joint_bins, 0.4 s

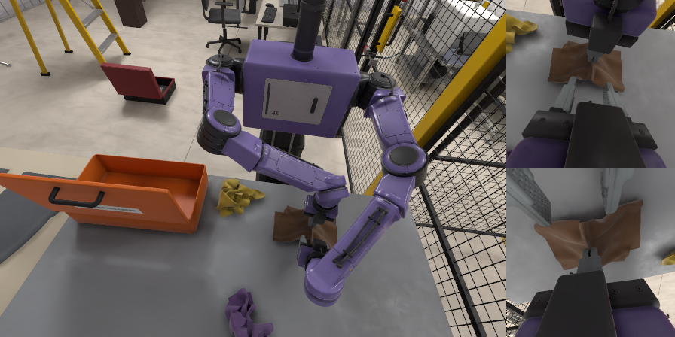R joints 95 -6 68 86 -60 -80 119, 385 122 933, 0 0 -100, -11 -99 0, 2. L joints 90 10 60 52 2 -134 -100, 474 113 966, -70 8 -71, 11 99 0, 53. Torso joints 836. Base. Camera 764 -62 1657, -62 -5 -78, -14 99 4

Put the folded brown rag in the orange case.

118 126 125 123 118 131 127 12 119 128 129 127 114 140 119 110 128 128 128 128
